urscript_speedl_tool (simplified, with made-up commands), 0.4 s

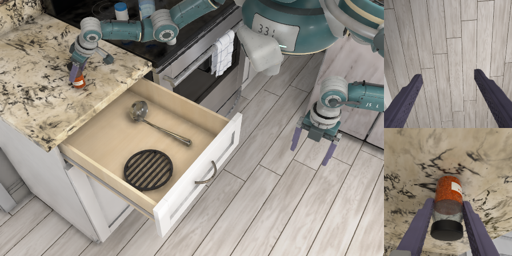R -415 769 945, -46 87 17, -34 0 -94, 43. L 314 762 583, 0 100 0, 82 0 -57, 80. Camera 999, -1 75 67, 100 1 0

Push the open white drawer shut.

right: speedl(in_tool([0.000, 0.000, 0.000, 0.00, 0.00, 0.00]), a=5)
right: rq_move(45)
left: speedl(in_tool([0.000, 0.000, 0.000, 0.00, 0.00, 0.00]), a=5)
left: rq_move(0)
